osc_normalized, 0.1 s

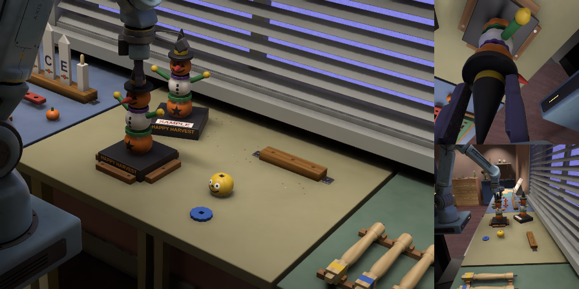R 468 2 216, 0 0 -100, -72 -69 0, 41. Camera -616 -949 817, 73 50 -46, 58 -81 5

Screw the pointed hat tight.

[0.015, -0.005, -0.002, 0.006, -0.001, 0.244, -0.04]
